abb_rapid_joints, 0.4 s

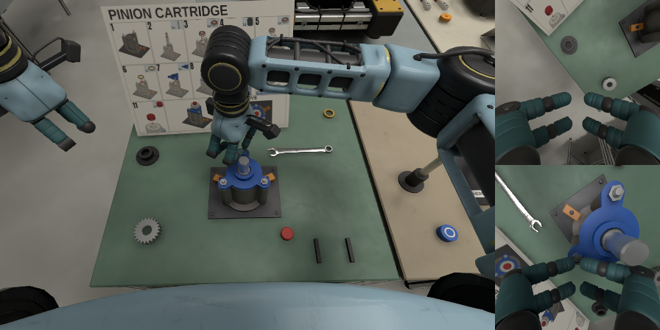R joints 84 15 -87 98 84 -92 -66, 409 17 106, 0 0 -100, -85 52 0, 4, tips 19 -10 109, 19 10 109, -19 11 109, -19 -10 109. L joints 88 76 -70 126 -80 105 -76, 372 287 216, 0 0 -100, -60 -80 0, 14, tips 19 15 109, 19 -15 109, -19 -14 109, -19 14 109. Torso joints 661. Base. Camera 120 0 544, 49 -2 -87, -3 -100 0
T_ROB_R: MoveAbsJ [83.6,15.3,-87.2,98.4,83.9,-92.1,-65.8], vmax, fine, tool0;
T_ROB_R: g_MoveTo 4.2;
T_ROB_R: Set_thumb [18.6,-10.2,109.3];
T_ROB_R: Set_index [18.6,10.2,108.9];
T_ROB_R: Set_middle [-18.6,10.5,108.9];
T_ROB_R: Set_ring [-18.6,-10.3,108.9];
T_ROB_L: MoveAbsJ [87.7,75.9,-70.0,125.6,-79.9,104.7,-76.2], vmax, fine, tool0;
T_ROB_L: g_MoveTo 13.7;
T_ROB_L: Set_thumb [18.5,15.0,109.2];
T_ROB_L: Set_index [18.6,-14.9,109.2];
T_ROB_L: Set_middle [-18.6,-14.2,108.6];
T_ROB_L: Set_ring [-18.6,14.2,108.6];
Set_torso [661.2];
Set_base [0.0,0.0,0.0];

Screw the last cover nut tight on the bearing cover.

T_ROB_R: MoveAbsJ [83.3,15.9,-86.9,98.5,83.3,-92.1,-56.3], vmax, fine, tool0;
T_ROB_R: g_MoveTo 3.0;
T_ROB_R: Set_thumb [18.6,-9.1,108.2];
T_ROB_R: Set_index [18.6,7.6,108.2];
T_ROB_R: Set_middle [-18.6,4.3,107.9];
T_ROB_R: Set_ring [-18.6,-4.7,107.9];
T_ROB_L: MoveAbsJ [87.7,75.8,-70.0,125.5,-79.9,104.7,-76.1], vmax, fine, tool0;
T_ROB_L: g_MoveTo 13.5;
T_ROB_L: Set_thumb [18.5,14.9,109.2];
T_ROB_L: Set_index [18.6,-15.3,109.4];
T_ROB_L: Set_middle [-18.6,-13.7,108.0];
T_ROB_L: Set_ring [-18.6,13.7,108.0];
Set_base [-0.1,0.0,0.0];
